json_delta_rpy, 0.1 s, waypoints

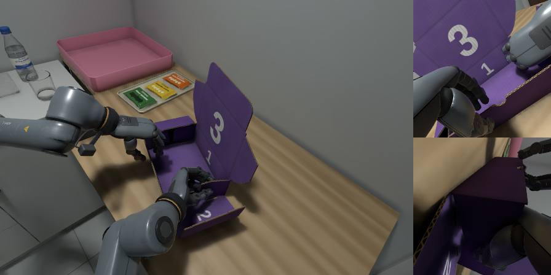R 515 -86 42, 81 -32 -49, 36 93 0, 0, tips 16 39 123, 24 54 124, 6 52 124, -13 52 120. L 463 78 77, 14 -6 -99, -92 36 -16, 23, tips 17 -27 123, 25 -67 125, 6 -66 125, -14 -65 121. Base. Camera 258 -290 551, 54 46 -70, 70 -71 8

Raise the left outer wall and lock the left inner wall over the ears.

{"right": {"position": {"x": 0.8, "y": -0.5, "z": -2.2}, "rotation": {"roll": -0.1, "pitch": -0.2, "yaw": 0.5}, "thumb": {"thumb_x": 1.2, "thumb_y": 14.2, "thumb_z": -5.0}, "index": {"index_x": -1.0, "index_y": -9.7, "index_z": -3.9}, "middle": {"middle_x": 0.0, "middle_y": -5.9, "middle_z": -3.1}, "ring": {"ring_x": 0.0, "ring_y": -2.5, "ring_z": -1.0}}, "left": {"position": {"x": 3.2, "y": -1.0, "z": -12.4}, "rotation": {"roll": 0.3, "pitch": -0.3, "yaw": -0.6}, "grip": 0.16, "thumb": {"thumb_x": 0.0, "thumb_y": -2.3, "thumb_z": -0.2}, "index": {"index_x": 0.0, "index_y": 5.0, "index_z": 0.0}, "middle": {"middle_x": 0.0, "middle_y": 5.0, "middle_z": 0.0}, "ring": {"ring_x": 0.0, "ring_y": 4.0, "ring_z": 0.0}}}
